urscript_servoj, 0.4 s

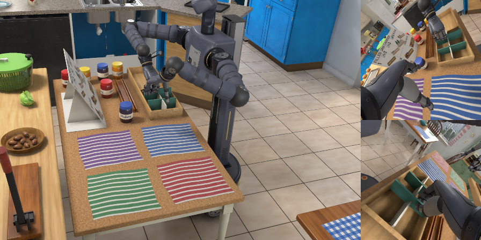R joints 94 34 -96 122 98 -47 -12, 357 23 84, 0 3 -100, -12 99 3, 0, tips 15 37 124, 21 54 126, 4 51 125, -13 48 122, -28 49 110. L joints 81 75 -57 104 117 -85 -37, 450 320 213, 0 0 -100, -35 94 0, 96, tips 15 12 123, 21 -106 124, 4 -106 125, -13 -107 122, -28 -104 102. Torso joints 582. Base. Camera 1034 1752 1035, -37 -77 -52, -91 41 5
servoj([1.6436, 0.5934, -1.6706, 2.1370, 1.7133, -0.8222, -0.2036]) # right
rq_move(254) # right
set_thumb([0.015, 0.037, 0.124]) # right
set_index([0.021, 0.054, 0.126]) # right
set_middle([0.004, 0.051, 0.125]) # right
set_ring([-0.013, 0.048, 0.122]) # right
set_little([-0.028, 0.049, 0.110]) # right
servoj([1.4222, 1.3138, -0.9968, 1.8075, 2.0463, -1.4897, -0.6464]) # left
rq_move(0) # left
set_thumb([0.015, 0.012, 0.123]) # left
set_index([0.021, -0.106, 0.124]) # left
set_middle([0.004, -0.106, 0.125]) # left
set_ring([-0.013, -0.107, 0.122]) # left
set_little([-0.028, -0.104, 0.102]) # left
set_torso([0.582])
set_base([0.000, 0.000, 0.0000])

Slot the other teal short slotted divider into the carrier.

servoj([1.6351, 0.5991, -1.7119, 2.1498, 1.6589, -0.7729, -0.1749]) # right
set_thumb([0.015, 0.048, 0.120]) # right
set_index([0.020, 0.046, 0.123]) # right
set_middle([0.004, 0.048, 0.123]) # right
set_ring([-0.012, 0.046, 0.121]) # right
set_little([-0.028, 0.050, 0.110]) # right
servoj([1.4237, 1.3129, -0.9962, 1.8066, 2.0466, -1.4915, -0.6453]) # left
set_base([0.000, 0.000, 0.0003])
